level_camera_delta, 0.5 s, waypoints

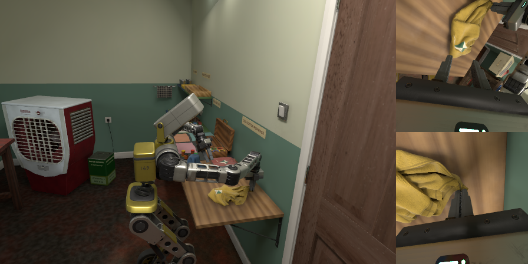R 347 765 1283, 1 100 2, 98 -1 20, 2. L 89 632 1395, 38 77 -52, 46 -64 -62, 40. Base. Camera 1570, 1 31 95, 100 -3 0

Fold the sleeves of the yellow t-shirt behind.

R469435490516499492498 L500500499500501500500 B500500500
